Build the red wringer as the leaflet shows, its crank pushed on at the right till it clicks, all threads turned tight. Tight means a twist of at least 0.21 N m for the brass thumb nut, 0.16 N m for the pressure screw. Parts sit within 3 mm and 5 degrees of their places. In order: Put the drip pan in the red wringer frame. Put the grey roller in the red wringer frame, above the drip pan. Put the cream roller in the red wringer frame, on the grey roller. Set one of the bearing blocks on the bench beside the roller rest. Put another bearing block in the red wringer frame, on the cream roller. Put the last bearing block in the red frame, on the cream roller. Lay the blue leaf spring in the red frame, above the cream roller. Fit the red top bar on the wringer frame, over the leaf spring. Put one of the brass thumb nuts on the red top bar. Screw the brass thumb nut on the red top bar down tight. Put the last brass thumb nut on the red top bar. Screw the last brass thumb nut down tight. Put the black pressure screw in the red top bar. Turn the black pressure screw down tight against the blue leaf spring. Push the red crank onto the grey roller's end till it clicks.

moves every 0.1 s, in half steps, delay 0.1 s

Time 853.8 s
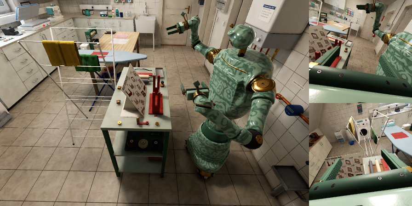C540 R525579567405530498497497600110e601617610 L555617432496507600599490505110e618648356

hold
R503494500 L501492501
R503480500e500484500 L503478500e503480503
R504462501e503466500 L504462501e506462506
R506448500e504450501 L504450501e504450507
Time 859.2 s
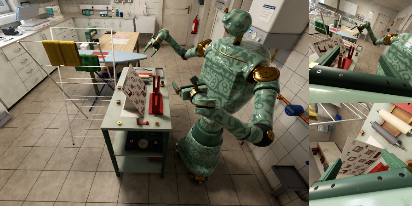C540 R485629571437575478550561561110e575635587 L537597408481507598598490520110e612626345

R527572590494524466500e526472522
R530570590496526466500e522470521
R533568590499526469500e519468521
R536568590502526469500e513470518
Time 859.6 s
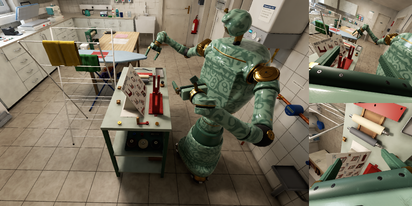C540 R491645590453587482573549547110e581631591 L537597408481507598598490520110e612626345

R537568588506528470500e510470515
R540572588511528471500e509470514
R544572587514528474500e507472513
R547572584515528476500e504478510
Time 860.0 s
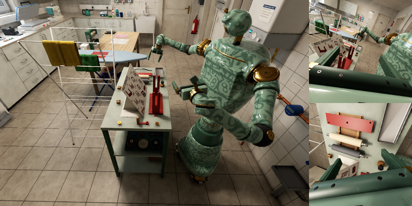C540 R499660609471595492590530531110e584624594 L537596408481507598598490520110e612626345

R548570580518526476500
R551572577519526477500e499492501
R551576574521526481500e497496500
R545576568521524484500e493494499
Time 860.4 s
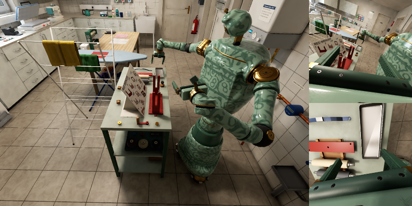C540 R510676626488599507598510514110e584621596 L537597408481507598598490520110e612626345

R534572554518518490500e486500497
R522562538513510493500
R510538518507506496500
R503512506504502498500
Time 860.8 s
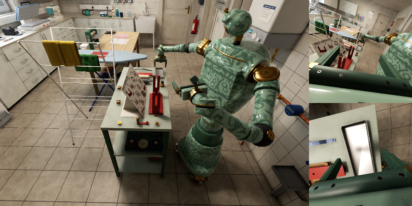C540 R518691638499598519600500501110e581621595 L537597408481507598598490520110e612626345

hold
hold
hold
hold
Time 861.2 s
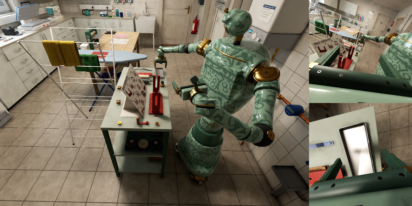C540 R518693639500598521600500500110e580622595 L537597408481507598598490520110e612626345

R496510499499500501500
R490524499
R486536500
R487542502
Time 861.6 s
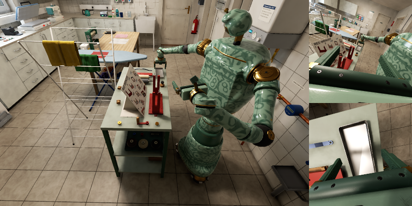C540 R517697639500598521600500500110e579623594 L538597408481507598598490520110e612626345

R492544503
R497540503
R500530503
R500522500
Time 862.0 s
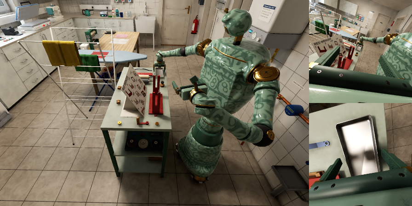C540 R515705640500598520600500500110e572628590 L537597408481507598598490520110e612626345

R500512500
hold
hold
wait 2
R500500500500498500460
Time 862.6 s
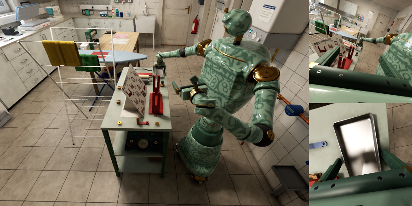C540 R515708640500598521600500500110e571629589 L537597408481507598598490520110e612626345

R500500500500498500460
R500498500500500500460
R500498500500500500490
R500494500500500500490
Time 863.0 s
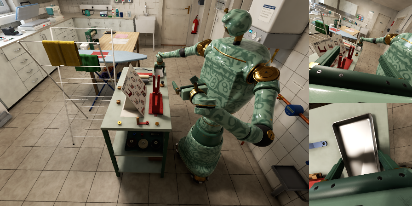C540 R515708640500598521600500500090e571629589 L537597408481507598598490520110e612626345

R501470501500500500490
R503442497499498501500
R505436474494486500500
R509444447491472497500e553474526
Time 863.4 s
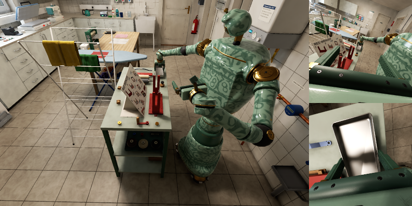C540 R515700639499598520600501503090e574626592 L537597408481507598598490520110e612626345

R512456421487454496500
R515464401483438498500
R519470391480430500500
R520472389480426500500
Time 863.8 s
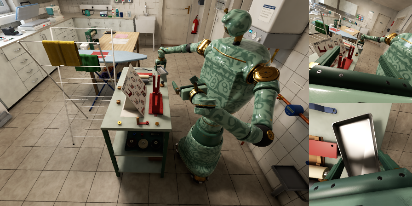C540 R517692621495599510592501539090e587621596 L537597408481507598598490520110e612626345

R522474388482424502500e545500502
R520476386482424505500e542512496
R523480386485426507500e539518493
R526484386486426509500e534522491
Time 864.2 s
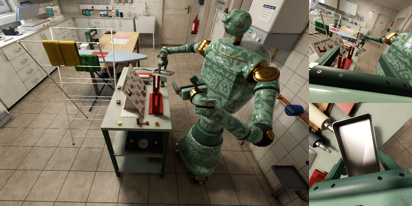C540 R522687597492599494557510581090e597620596 L537597408481507598598490520110e612626345

R527492388487426510500e528518491
R527498388489426512500
R529506389490430513500e518516493
R531514389492430514500e514524488
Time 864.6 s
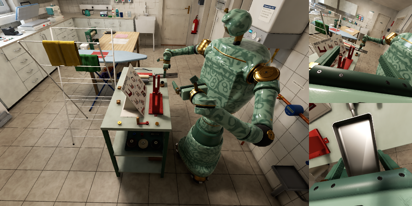C540 R527686573491598482506518598090e603623595 L537597408481507598598490520110e612626345

R530520390495432514500e505520491
R533524393496434513500e496512496
R532528395497436514500
R530530396497436514500
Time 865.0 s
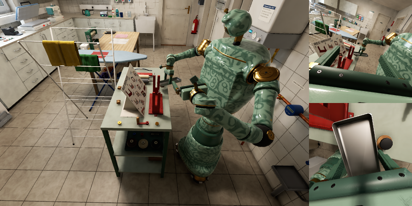C540 R534691551492597475457519588090e604627593 L537597408481507598598490520110e612626345

R527528393499438513500
R519524391502438513500e418498502
R509516384500436514500
R503514387502438513500
